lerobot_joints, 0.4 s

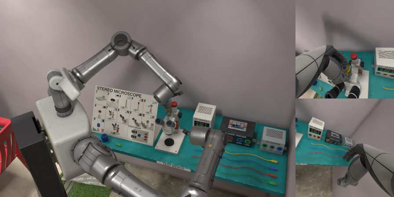R joints 41 82 -26 109 -104 69 -154, 584 -360 289, -1 1 -100, 99 17 -1, 69, tips 12 8 134, 26 94 136, 7 94 135, -11 44 71. L joints 114 29 -105 91 -90 93 -18, 596 29 280, 25 -4 -97, -21 -98 -2, 28, tips 15 -27 134, 26 -70 136, 7 -72 135, -11 -47 60. Torso joints 739. Base. Camera -55 -1056 1362, 34 70 -62, 87 -48 -7
{"right_j1.pos": 40.6, "right_j2.pos": 81.9, "right_j3.pos": -25.8, "right_j4.pos": 108.7, "right_j5.pos": -104.1, "right_j6.pos": 69.2, "right_j7.pos": -153.9, "right_grip.pos": 67, "right_thumb_x.pos": 11.7, "right_thumb_y.pos": 8.3, "right_thumb_z.pos": 133.9, "right_index_x.pos": 25.7, "right_index_y.pos": 93.6, "right_index_z.pos": 135.6, "right_middle_x.pos": 6.7, "right_middle_y.pos": 94.0, "right_middle_z.pos": 135.5, "right_ring_x.pos": -11.0, "right_ring_y.pos": 43.6, "right_ring_z.pos": 71.3, "left_j1.pos": 114.4, "left_j2.pos": 28.7, "left_j3.pos": -104.6, "left_j4.pos": 91.2, "left_j5.pos": -89.6, "left_j6.pos": 93.4, "left_j7.pos": -18.0, "left_grip.pos": 27, "left_thumb_x.pos": 14.7, "left_thumb_y.pos": -26.8, "left_thumb_z.pos": 134.1, "left_index_x.pos": 26.5, "left_index_y.pos": -69.7, "left_index_z.pos": 135.8, "left_middle_x.pos": 6.7, "left_middle_y.pos": -71.5, "left_middle_z.pos": 135.3, "left_ring_x.pos": -10.7, "left_ring_y.pos": -46.9, "left_ring_z.pos": 60.2, "t1.pos": 739.2, "forward.pos": 0.0, "left.pos": 0.0, "turn_left.pos": 0.0}

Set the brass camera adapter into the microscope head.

{"right_j1.pos": 40.5, "right_j2.pos": 82.0, "right_j3.pos": -25.7, "right_j4.pos": 108.7, "right_j5.pos": -104.0, "right_j6.pos": 69.1, "right_j7.pos": -153.9, "right_grip.pos": 67, "right_thumb_x.pos": 11.5, "right_thumb_y.pos": 8.6, "right_thumb_z.pos": 133.9, "right_index_x.pos": 25.7, "right_index_y.pos": 93.5, "right_index_z.pos": 135.6, "right_middle_x.pos": 6.7, "right_middle_y.pos": 93.9, "right_middle_z.pos": 135.5, "right_ring_x.pos": -11.0, "right_ring_y.pos": 43.6, "right_ring_z.pos": 71.4, "left_j1.pos": 113.7, "left_j2.pos": 28.4, "left_j3.pos": -104.9, "left_j4.pos": 91.2, "left_j5.pos": -90.1, "left_j6.pos": 92.9, "left_j7.pos": -17.5, "left_grip.pos": 13, "left_thumb_x.pos": 16.6, "left_thumb_y.pos": -48.4, "left_thumb_z.pos": 128.2, "left_index_x.pos": 23.5, "left_index_y.pos": -58.7, "left_index_z.pos": 131.8, "left_middle_x.pos": 5.8, "left_middle_y.pos": -61.8, "left_middle_z.pos": 131.7, "left_ring_x.pos": -10.7, "left_ring_y.pos": -46.9, "left_ring_z.pos": 60.2, "t1.pos": 739.2, "forward.pos": 0.0, "left.pos": 0.0, "turn_left.pos": 0.0}
